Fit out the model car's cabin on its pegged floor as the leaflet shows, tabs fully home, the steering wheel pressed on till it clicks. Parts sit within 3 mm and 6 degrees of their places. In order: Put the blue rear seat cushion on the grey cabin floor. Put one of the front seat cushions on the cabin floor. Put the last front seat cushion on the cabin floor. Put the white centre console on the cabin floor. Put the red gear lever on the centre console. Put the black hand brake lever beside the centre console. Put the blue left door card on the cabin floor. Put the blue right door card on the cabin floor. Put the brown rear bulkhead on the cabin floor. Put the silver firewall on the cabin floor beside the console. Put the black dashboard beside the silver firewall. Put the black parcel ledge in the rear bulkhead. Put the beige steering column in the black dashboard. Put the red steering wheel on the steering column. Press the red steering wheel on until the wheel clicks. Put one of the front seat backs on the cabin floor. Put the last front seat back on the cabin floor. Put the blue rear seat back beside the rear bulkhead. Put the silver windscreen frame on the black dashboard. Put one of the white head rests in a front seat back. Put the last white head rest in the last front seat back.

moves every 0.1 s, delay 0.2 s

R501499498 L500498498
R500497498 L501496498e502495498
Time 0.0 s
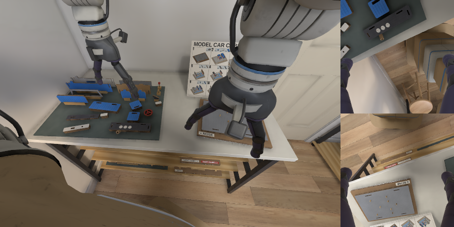C548 R532565291500600500412500548126t500426646i500574647e571488251 L463566339501600500588499453126t500575646i500426647e416488310 E528548

R500491498e500499506 L501491498e504485494
R500483498e501495509 L500483498e506475491
R501478498e500489507 L500477498e506470490
R501474498e498485505 L500472499e507469489
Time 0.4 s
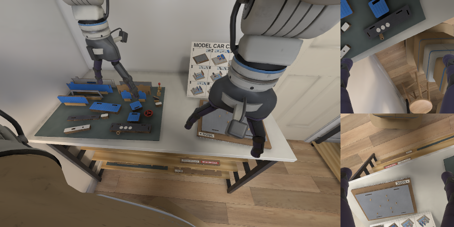C548 R532564291500600500412500548126t500426646i500574647e571490252 L463566338501600499588499453126t500575646i500426647e417487308 E528548

R500474498e497484503 L500473499e506471491
R500478498e497483502 L501478498e505475495
R501479499e498481501 L501479498e504476497
R501479499e498481500 L500479498e504476497
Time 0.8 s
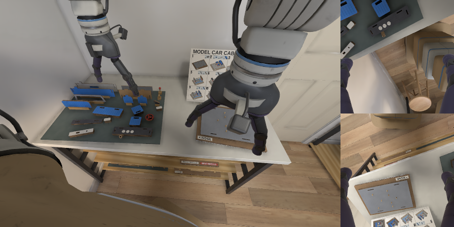C548 R532563292500600500412500547126t500426646i500574647e572493255 L463564339501600500588499453126t500575646i500426647e419483304 E528548

R500478498e498480500 L500478499e504476497
R500479498e499480500 L501478498e503478499
R501480498e499481501 L501479498e502480501
R501482498e500482501 L500481498e501482503
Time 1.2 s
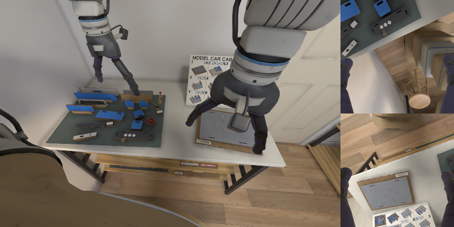C548 R532563293500600500412500548126t500426646i500574647e572493255 L464564340501600499588499453126t500575646i500426647e421481302 E528548

R500486498e501484503 L500485499e500483505
R500493498
hold
R501499498 L501498498
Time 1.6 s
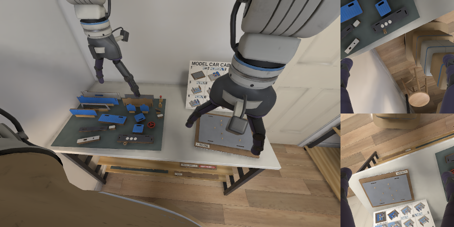C548 R533565293500600500412500548126t500426646i500574647e572494256 L464566340501600499588499453126t500575646i500426647e421481303 E528548

hold
hold
E499500
E486501
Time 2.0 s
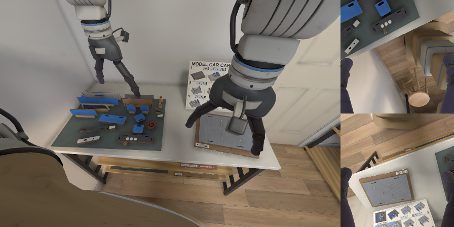C548 R533565293500600500412500548126t500426646i500574647e572493256 L464566340501600499588499453126t500575646i500426647e421481303 E528548

E459503
E425505
E394507
E371508
E362509
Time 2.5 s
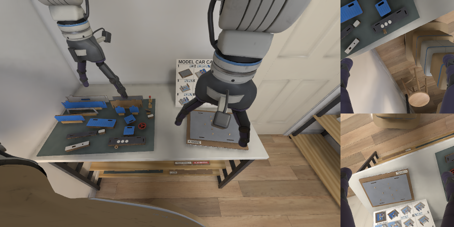C549 R524564296500600500406500535126t500426646i500574647e568493266 L449566333501600500594499466126t500575646i500426647e412480291 E520548

E366509
E382507
E411505
E446503
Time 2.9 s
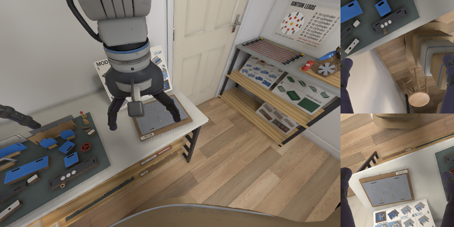C551 R486564297500600500402500478126t500426646i500574647e540492295 L403565287501600500597499523126t500575646i500426647e395480232 E487550

hold
hold
hold
hold
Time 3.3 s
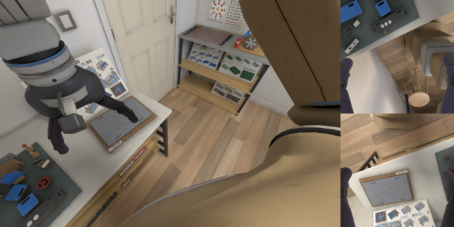C552 R467564289500600500414500450126t500426646i500574647e519492304 L391565255501600500586499551126t500575646i500426647e400479199 E469551

hold
hold
R506503507500498500500t500505500i500494500e505499506 L504496497500491500500t500495500i500506500e494504499
R510509516500496500500t500512500i500488500e511498512 L508493495500481500500t500488500i500512500e488509495
R514515525500495501500t500512500i500489500e517497516 L512489492500469501500t500488500i500512500e490509493
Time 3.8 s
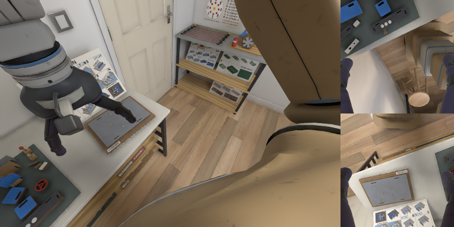C552 R467564289500600500414500448126t500426646i500574647e518492304 L391565253501600500584499554126t500574646i500426647e401479198 E469552

R519519533500493501500t500510499i500490499e522497519 L516486488499458501500t500490500i500511500
R523522538500492500500t500507500i500489500e522502523 L518484487499451500500t500493500i500511500
R524524541500491500500t500505500i500489500e519508526 L519483486500448500500t500495500i500511500
R523525541500491500500t500505500i500488500 L518483486500448500500t500495500i500511500
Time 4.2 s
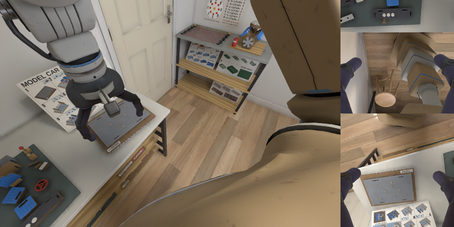C552 R473571301500600500420500441103t500440646i500559647e526490311 L396560249500600500547500588103t500560646i500441647e398482194 E469552

R522525541500491500500t500506500i500489500 L518484486500449500500t500494500i500511500
R522525542501491500500t500507500i500490500 L518484487499448499500t500493500i500511500
R523524541501491500500t500508500i500495500 L518483487499448499500t500492500i500510500
R524525542501490500500t500508500i500496500 L519483486499447500500t500492500i500505500
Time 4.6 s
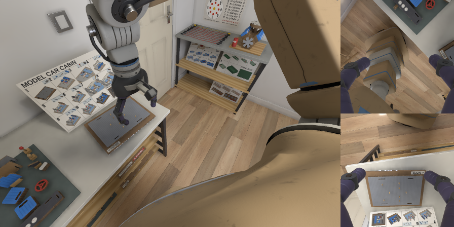C552 R482583319500600499428499430082t500447646i500546647e535495322 L403553243500600501471499596083t500553646i500454647e400481187 E469552

R523524541501491501500t500508500 L519484486500449500500t500492500i500504500e514494489
R522523540501492501500t500499500i500493499 L518484486500449500500t500492500e517493487
R521523539501491500500t500507500i500481497 L518484486500449499500t500502500i500505500
R520522537501492500500t500502500i500497500e509520513 L517485488500452499500t500492499i500517497
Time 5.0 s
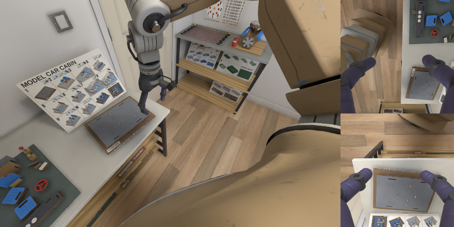C552 R492595338500600499439499421068t500457646i500541647e542502330 L410547237500600501412499547065t500543646i500461647e404479181 E469552

R518520534501492500500t500503500i500505501e509522513 L515486489499455499500t500496499i500505499
R515516528501494500500e508520511 L513488490499463499500t500486498i500513497e512495495
R513512522501495500500e506517508 L511490492500470500500t500501500i500490501
R509508515i500503500 L508493494500479500500
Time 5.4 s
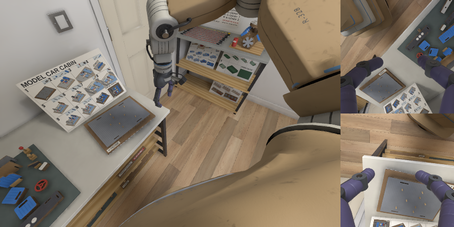C552 R500604353500600499449499414061t500459646i500536647e547510336 L417540232500600500402500479049t500537646i500471645e409478176 E469552

R506505509501498500500 L505495496500488499500
R503502504 L502497497500494500500
hold
hold
